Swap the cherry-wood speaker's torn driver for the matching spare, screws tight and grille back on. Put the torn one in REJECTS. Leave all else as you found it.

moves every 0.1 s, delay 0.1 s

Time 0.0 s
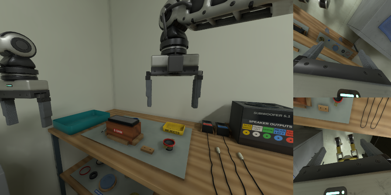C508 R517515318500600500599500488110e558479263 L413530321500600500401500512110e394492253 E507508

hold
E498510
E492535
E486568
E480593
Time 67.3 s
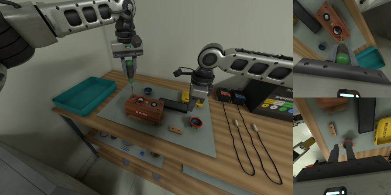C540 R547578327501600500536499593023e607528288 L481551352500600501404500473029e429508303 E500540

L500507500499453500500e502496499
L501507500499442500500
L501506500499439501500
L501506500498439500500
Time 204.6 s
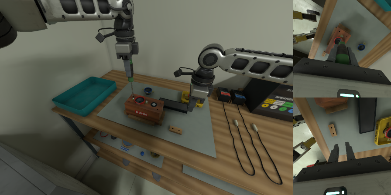C540 R547578327500600499536501593022e607525287 L480551353501600500506500600029e432499299 E500540

hold
L500500500
L500505500
L500510500500504500500
L500507500500525500500
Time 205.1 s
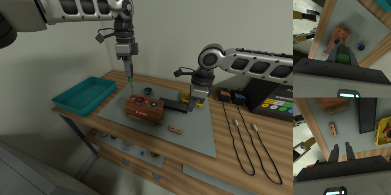C540 R547578327500600499536501593022e607525287 L480552353500600500506500600029e431499299 E500540

L501507501500547500500
L501507502500558500500
L501506501500560500500e500508504
L502506500500561500500e500507503
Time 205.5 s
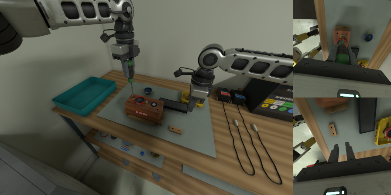C540 R547578327500600500536501593022e607526288 L480552353501600500560499580029e431502301 E500540

L502506500500561501500
L502506500499561501500
L501506500499560500500
L500506499499560500500
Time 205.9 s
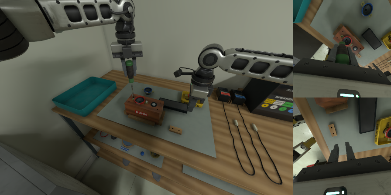C540 R547578327500600499536501593022e607526288 L481552353500600500600500503029e431504302 E500540

L500506498499561500500
L500506498500561501500
L500506498500561501500
L499506499499561501500
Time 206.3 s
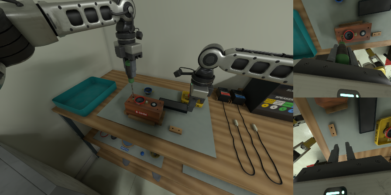C540 R547578327500600500536501593022e607526288 L481552353500600500565500424029e430507303 E500540

L499506499499560501500e500503501
L499506499500560501500
L498506499500561501500
L498506499500561501500
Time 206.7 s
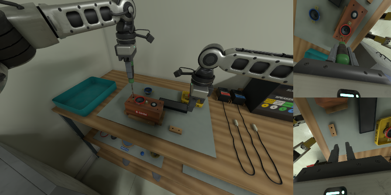C540 R547578327500600500536501593022e607526288 L482552352500600501481501402029e430508303 E500540

L498506500500560501500
L498506500500560501500
L498506501500560501500
L498506501500561501500
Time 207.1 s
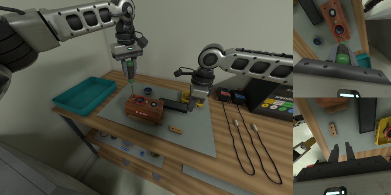C540 R547578327500600500536501593022e607526288 L481552352500600501411501454029e429511304 E500540

L498506501500557501500
L498506501500536501500
hold
hold
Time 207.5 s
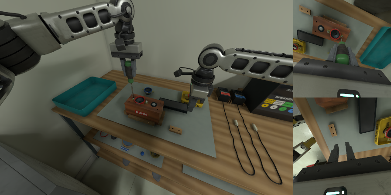C540 R547578327500600500536501593022e607526288 L481552352500600501403500524029e428513304 E500540

hold
L499500501500499501500
L500496501500493501500
L500495500500474501500
L500496499500455501500e502492498
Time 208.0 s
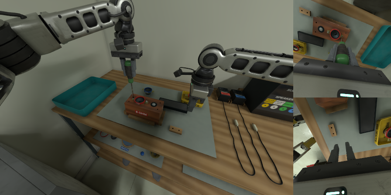C540 R547578327500600499536501593022e607525287 L481552352500600500404500526029e429512304 E500540

L501499499500445500500e501492498
L502500500500442499500
L502500501500441500500
L501500501500440500500
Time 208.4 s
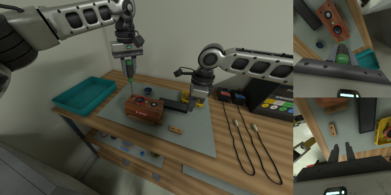C540 R547578327500600499536501593022e607525287 L481551352499600500413500450029e429510303 E500540

L501500501500440500500
L501499501500440500500
L501499501500440500500
L501500501500441500500
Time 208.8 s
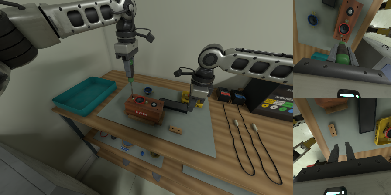C540 R547578327500600499536501593022e607525287 L481551352499600500485499401029e431508303 E500540

L500500501500441500500e502493498
L499500501500440500500
L499499501500440500500
L499500501500440500500
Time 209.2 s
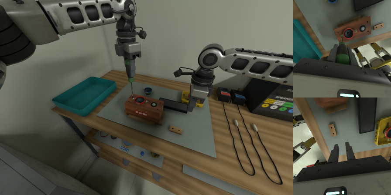C540 R547578327500600499536501593022e607526287 L481551353499600499568500427029e431506302 E500540

L499500501500440500500
L499500501500440500500
L498500500500440500500e500491496
L499500500500441500500
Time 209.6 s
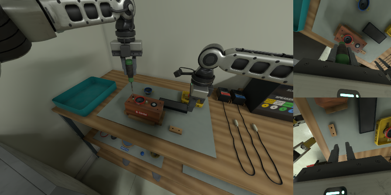C540 R547578327500600499536501593022e607526287 L481551353500600499600500508029e432504302 E500540

L499499500500441500500
L499499499500440500500
L499499499500440500500
L499500499500444499500
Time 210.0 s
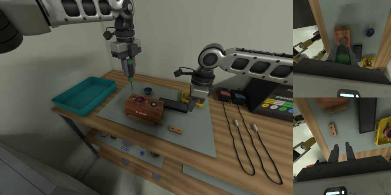C540 R547578327500600499536501593022e607525287 L480551353500600500556500583029e432500300 E500540

L499500499500465500500
L499500499499488500500
L500500500
L501500501500500500500
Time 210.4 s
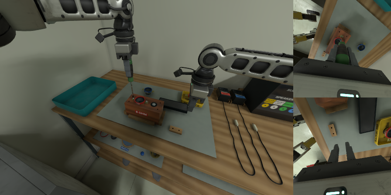C540 R547578327500600499536501593022e607525287 L480551353501600500506500600029e432498299 E500540

hold
L500501500
L499505499
L499509500500504500500
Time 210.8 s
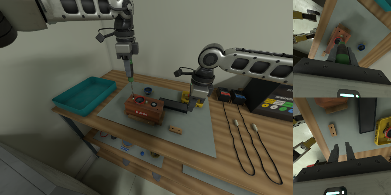C540 R547578327500600499536501593022e607525287 L480551353501600500506500600029e432499299 E500540

L500507501500525500500
L501507501500547500500
L501506501500558500500
L501506501500560500500
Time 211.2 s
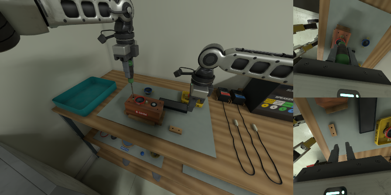C540 R547578327500600500536501593022e607525288 L480552353501600500541499591029e431501300 E500540

L502506501500560500500e500507503
L502506500499561500500
L502506500499561500500
L501506499499561500500
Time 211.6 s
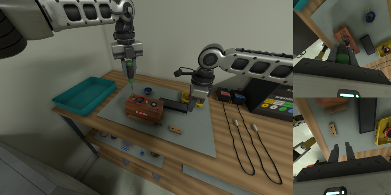C540 R547578327500600500536501593022e607526288 L481552354501600500597499526029e431503302 E500540

L501506498499561500500
L500506498500560501500
L500506498499560501500
L500506499499561501500
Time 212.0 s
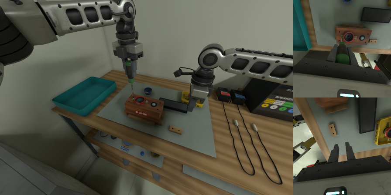C540 R547578327500600499536501593022e607526288 L481552353500600501580500440029e430506303 E500540

L499506498499561501500
L499506498499560501500e498504501
L498506499499560501500
L498506499499561501500
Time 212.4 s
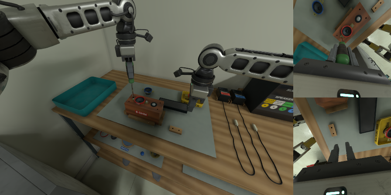C540 R547578327500600500536501593022e607526288 L482552353500600501503501400029e430508303 E500540

L498506499500561501500
L498506499500561501500
L497506500500561501500
L498506500500559501500
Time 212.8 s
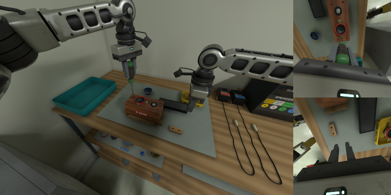C540 R547579327500600500536501593022e607526288 L481553352500600501425501434029e429511304 E500540

L498506501500546501500
L499506501500532501500
L500500500500492500500
hold
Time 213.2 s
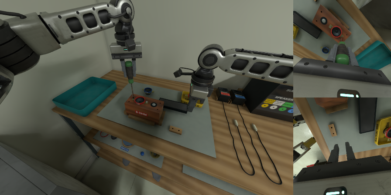C540 R547579327500600500536501593022e607526288 L481553352501600501400501493029e428512304 E500540

hold
hold
hold
L500496500
L500490500500498500500
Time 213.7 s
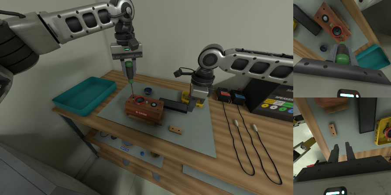C540 R547578327500600499536501593022e607526287 L481552352501600501403501478029e428512304 E500540

L502485500500489500500
L504487499499478500500
L505492498499465500500
L506497498500455500500
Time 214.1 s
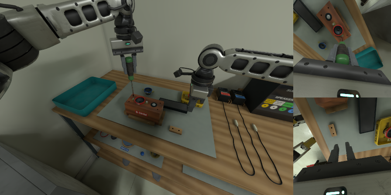C540 R547578327500600499536501593022e607526287 L482548352501600501408501461029e430510304 E500540

L507500498500451499500
L507500498500450499500
L507499498499449499500
L507499497499449500500e505492498
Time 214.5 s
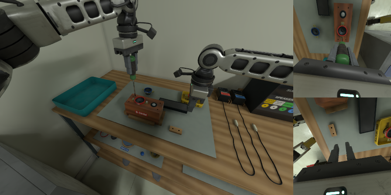C540 R547579327500600499536501593022e607526287 L484547351501600501447501415029e432508303 E500540

L507499497499449500500
L507500498500449500500
L507500498500449499500
L506499498500450499500
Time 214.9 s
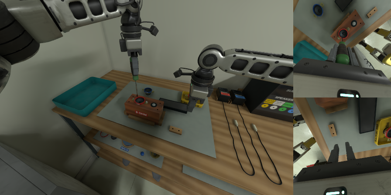C540 R547579327500600499536501593022e607526287 L487547350500600501530500405029e434505303 E500540

L506499498499450500500
L507500498499449500500
L508500498500449500500
L507499497500449500500
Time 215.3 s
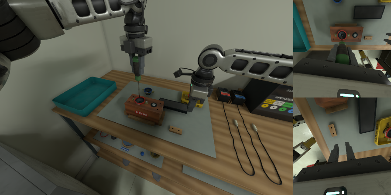C540 R547579327500600499536501593022e607526287 L490547349501600501587500452029e436504302 E500540

L506499497499449500500e507491496
L507499498499449500500
L507499498500449500500
L507499498500449500500
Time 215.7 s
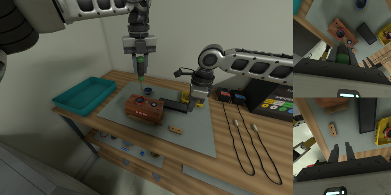C540 R547579327500600499536501593022e607526287 L493547348500600500599500516029e439500301 E500540

L507500497500450500500
L507500497500450500500
L507499498500449499500
L506499498499451499500
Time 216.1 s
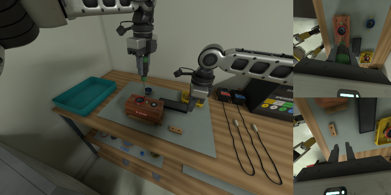C540 R547578327500600499536501593022e607526287 L496546347499600501560500580029e442497300 E500540

L505501498499460500500
L504503499500471500500
L502505499500484500500
L500506500
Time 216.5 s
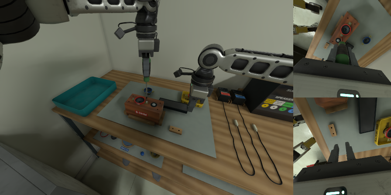C540 R547579327500600499536501593022e607526287 L499547346500600500495500600029e444496299 E500540

L500505500
L500502500500500500500
hold
hold
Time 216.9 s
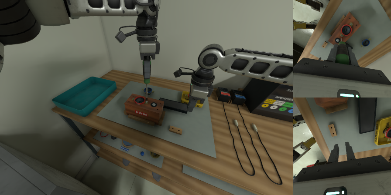C540 R547579327500600499536501593022e607526287 L499549346500600500490500599029e444496299 E500540

hold
L500502499
L499505499
L499505499
L499504500
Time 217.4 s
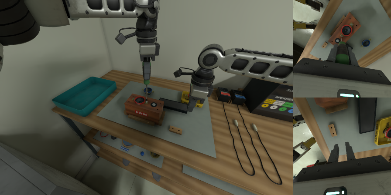C540 R547579327500600499536501593022e607526287 L499550346500600500490500599029e444496299 E500540

L500506500
L500508500500504500500
L500506500500525500500
L500506501500547500500
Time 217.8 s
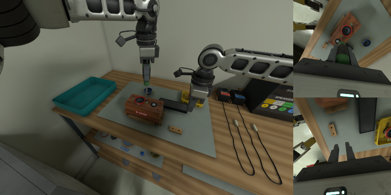C540 R547578327500600500536501593022e607526288 L499552346500600500497500600029e443497300 E500540

L501507501500557500500
L501507501500560500500e498508504
L501507501500560500500
L501507501500560500500
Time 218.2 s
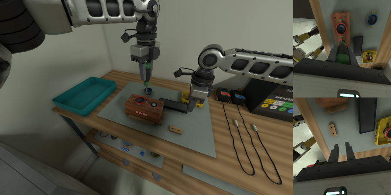C540 R547579327500600500536501593022e607526288 L499552346500600501572500569029e442500301 E500540

L501507500500560500500
L501507500500560500500
L501507500500561500500
L501507500500561500500
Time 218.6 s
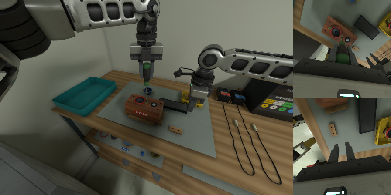C540 R547579327500600500536501593022e607526288 L499552346500600501600500499029e442503303 E500540

L501507500500560500500
L500507500499560500500
L500507500499560500500
L500507499500560500500
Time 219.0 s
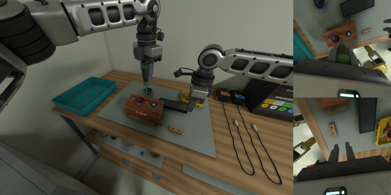C540 R547579327500600500536501593022e607526288 L499552346500600501561500421029e441506304 E500540

L500507499500560500500
L500507500499560500500e499506502
L500507500499560500500
L499507500499560500500
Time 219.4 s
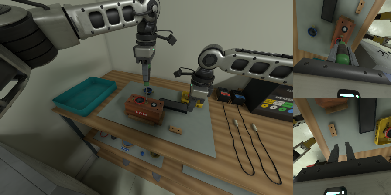C540 R547579327500600500536501593022e607526288 L499552346500600501477501403029e441509305 E500540

L499507500499560500500
L499507500499560500500
L499507500500561500500
L499507500500561500500
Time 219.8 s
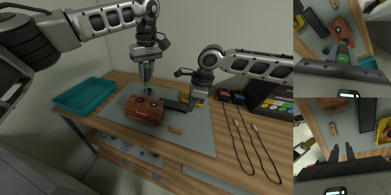C540 R547579327500600500536501593022e607526288 L499552345500600500406500466029e441511305 E500540

L500507501499560501500
L500507501499556501500
L500507500499535500500
L500507500499513500500
